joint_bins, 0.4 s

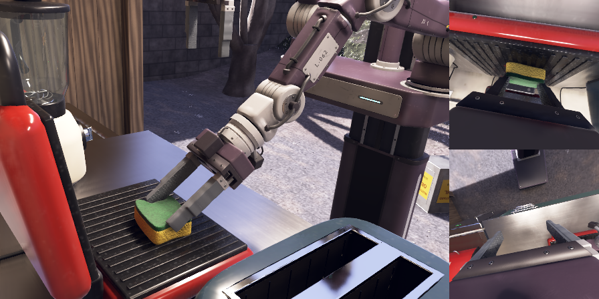R joints -1 19 91 0 70 1, 432 -182 287, 0 0 -100, 0 100 0, 110. L joints -8 66 76 -1 -14 1, 718 98 90, 79 -11 -61, 13 99 0, 69. Torso joints 785. Camera 1029 580 428, -61 -69 -38, -77 64 7

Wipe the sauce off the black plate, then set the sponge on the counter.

128 127 129 128 128 128 255 105 128 127 125 130 130 156 128
